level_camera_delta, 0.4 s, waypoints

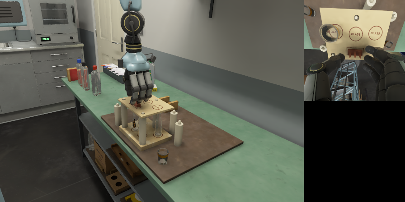R -63 329 812, 1 100 -1, 55 -1 -84, 56, tips 0 -40 176, 30 39 178, 0 39 178, -30 38 178. Base. Camera 550, 1 40 92, 100 -2 0

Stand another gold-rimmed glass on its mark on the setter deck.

R490446535500499500498t500501500i500498500m500498500r500498500 B500500500
